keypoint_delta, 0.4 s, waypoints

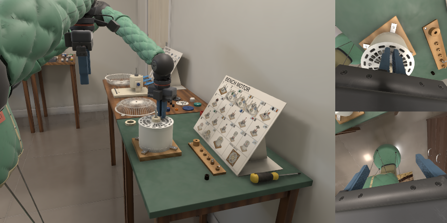R -224 171 733, 0 100 0, 22 0 -98, 110. L -14 402 1030, 0 100 1, 87 0 -49, 8. Camera 540, 1 35 94, 100 -3 0

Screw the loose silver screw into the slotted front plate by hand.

R500500500500500499499500499 L500499500479501493522501505
